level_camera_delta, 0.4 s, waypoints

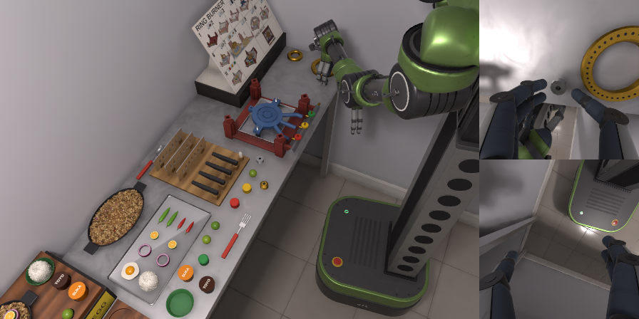R 350 1244 1108, -1 100 1, 5 1 -100, 126, tips 0 -74 145, 12 73 147, -12 73 146. L 249 1119 1229, -8 99 -12, 53 14 84, 37, tips 0 28 145, 12 -27 146, -12 -27 147. Base. Camera 2011, -7 80 59, 100 9 0

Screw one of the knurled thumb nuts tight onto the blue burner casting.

R500500500t500499500i500501500m500500500 L498517499500501500489t500494500i500505500m500506500 B500500500
